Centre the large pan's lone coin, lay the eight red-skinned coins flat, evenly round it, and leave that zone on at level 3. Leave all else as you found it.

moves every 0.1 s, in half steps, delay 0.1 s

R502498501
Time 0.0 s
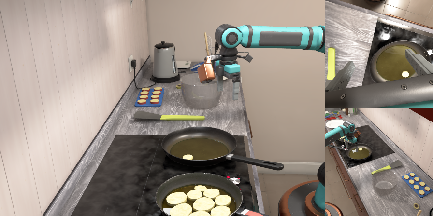C521 R556632607500600500534500406110

E490510
E465536
E434568
E408594
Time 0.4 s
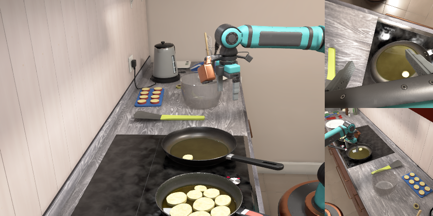C521 R556632607500600500534500406110

E400602
E413589
E443559
hold
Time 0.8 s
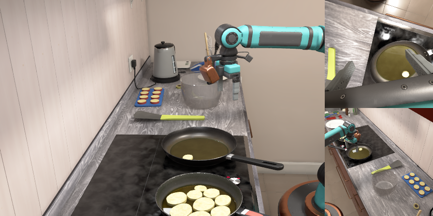C521 R556632607500600500534500406110

hold
hold
hold
hold
hold
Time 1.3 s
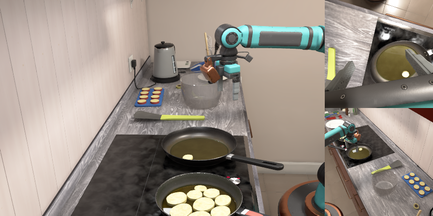C521 R556632607500600500534500406110

R496500492499500504487
R487504483497500508474
R475510470495502515500
R466514460492502523487
R459518453489504530500
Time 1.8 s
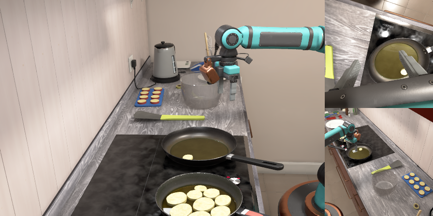C521 R554633605496600498534500406084

R459518449487504536488
R458518449487504538500
R458516450486504540497
R458518450487504538500
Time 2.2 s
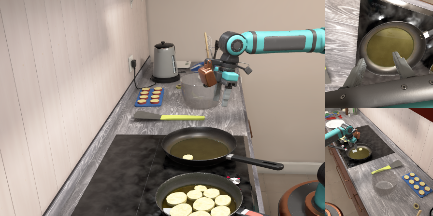C521 R546637596476597492532500405059

R459518451488502536500
R462516456490502530500
R466514460492502525500
R474510471495502517500
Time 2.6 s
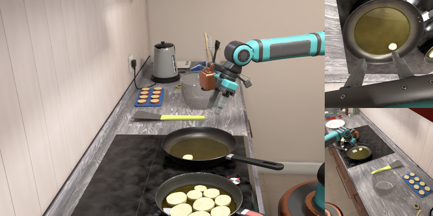C521 R538640587456589486530500405056

R481506480496500513500
R493502489
hold
hold
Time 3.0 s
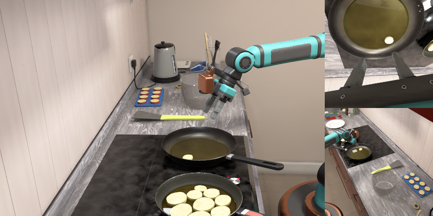C521 R534642583448584484529500404056

hold
hold
hold
R502496501
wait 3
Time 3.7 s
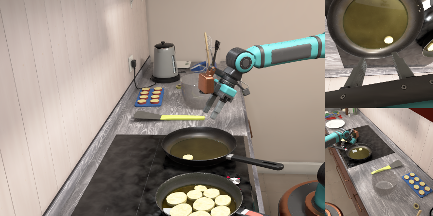C521 R534642583448584484530500404056

E498500
E485499
E460499
E428499
E396499
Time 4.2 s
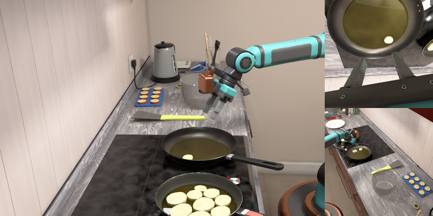C521 R534642583448584484530500404056

E370499
E351499
E342499
E343499
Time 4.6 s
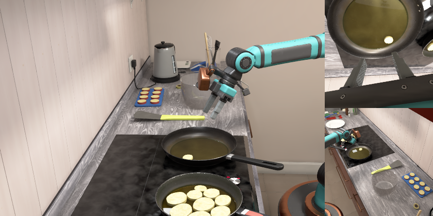C521 R534642583448584484530500404056

E355499
R502496501 E377499
E406499
E441499
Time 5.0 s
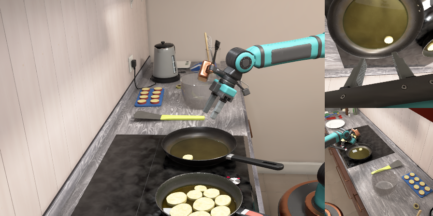C521 R534642583448584484530500404056

hold
hold
hold
hold
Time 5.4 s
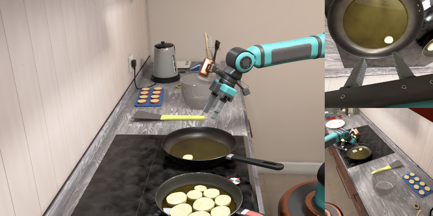C521 R534642583448584484530500404056

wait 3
E511500
E534500
E565501
E598501
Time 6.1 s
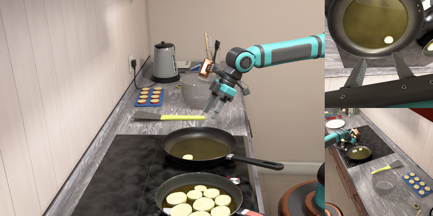C521 R534642583448584484530500404056

E626501
E646501
E657501
E658502
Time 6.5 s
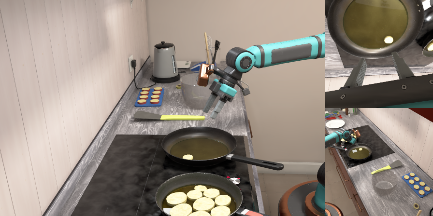C521 R534642583448584484530500404056

E648502
E629501
E601501
E566500
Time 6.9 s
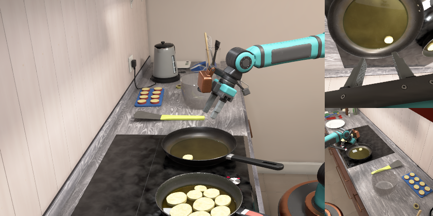C521 R534642583448584484530500404056

hold
hold
hold
hold
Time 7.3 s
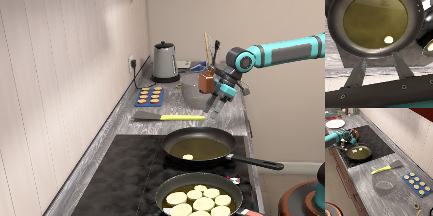C521 R534642583448584484530500404056

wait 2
R500500500500500500495
R494504494
R484510485500498500500
R463520470500494500500
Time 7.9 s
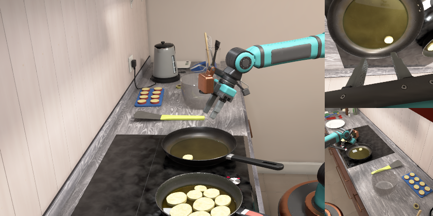C521 R534642582448584484530500404051

R445534456500490500500
R430550444499488502500
R426562439499484502500
R431572443499484502500
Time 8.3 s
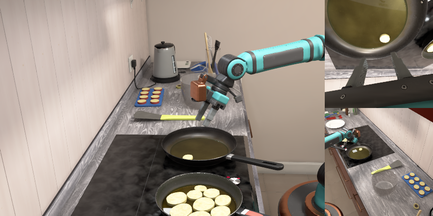C521 R525648575449584481534500406051

R442580451499484502500
R458578465
R475568478499494502500
R489550490
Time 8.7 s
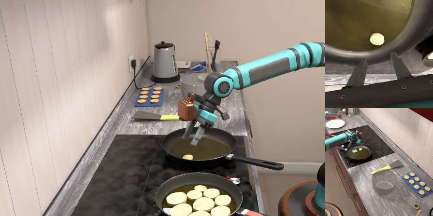C521 R513663566450584477543500410051

R496532498
R502516501
R502504501
hold
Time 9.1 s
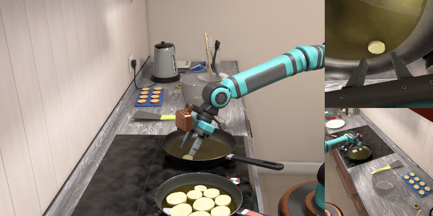C521 R511670564450583476544500410051

hold
R502506501
R502514501
R500522500
R500524500
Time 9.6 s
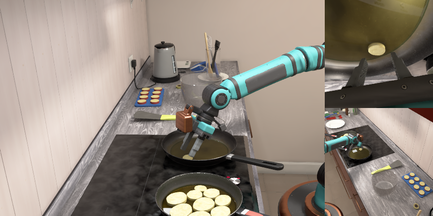C521 R511672564450583476544500410051

R502522501
R502514501
hold
hold
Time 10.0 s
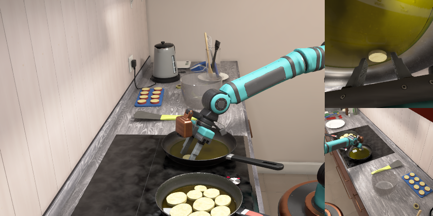C521 R511676564450583476544500410051

R502498501500498500497
R502498501500498500496
R502498501500500500500
R502496501500500500497
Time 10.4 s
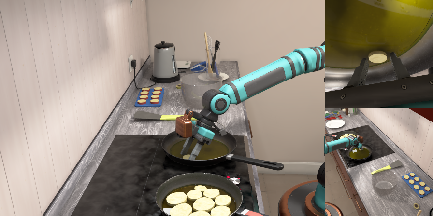C521 R511676564450583476544500410047

hold
R502496501500500500497
hold
R502498501500500500497
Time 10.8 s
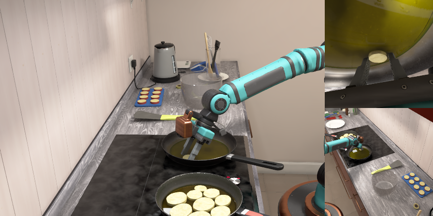C521 R511676564450583476544500410041

hold
R502498501500500500497
hold
hold
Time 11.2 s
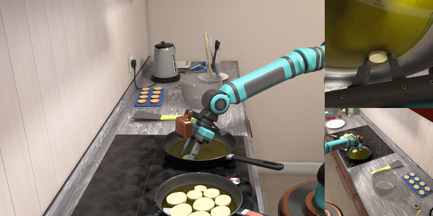C521 R511676564451583476544500410036

R502498501500500500497
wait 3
R505494503500500500497
R508492506500500500496
R516490517500500500508
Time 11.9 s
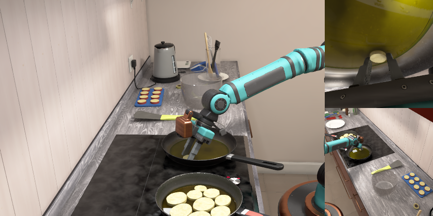C521 R511676565451584476544500410032

R524492528
R534494539500502500508
R541496544
R540496542500502500500
